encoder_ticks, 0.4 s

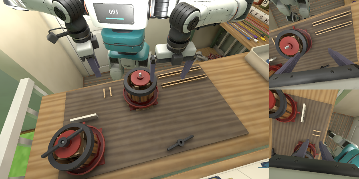R joints 118 15 -98 89 -63 91 -46, 429 -21 255, 0 0 -100, -88 -47 0, 46. L joints 116 63 -98 111 -73 100 -116, 402 299 230, 0 0 -100, -27 96 0, 128. Torso joints 377. Base. Camera 759 243 664, -52 -15 -84, -19 98 -5
3389,2214,937,3057,1328,3080,1528,46,3369,2764,936,3309,1216,3188,731,128,377,0,0,2048

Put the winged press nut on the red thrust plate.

3389,2211,937,3055,1328,3081,1529,46,3369,2768,936,3311,1215,3187,730,128,377,0,0,1994
